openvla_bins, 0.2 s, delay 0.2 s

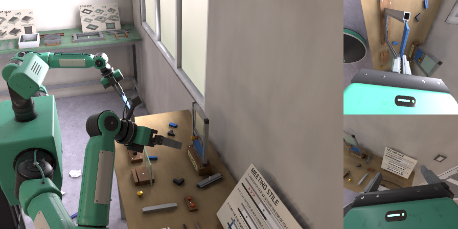R -20 84 1094, 76 27 59, 61 3 -79, 110. L -267 -109 1980, 46 79 41, 87 -50 -2, 4. Base. Camera 1253, -1 -87 -50

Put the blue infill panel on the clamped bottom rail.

128 128 128 128 128 128 255 134 126 129 124 119 144 0 128 128 128
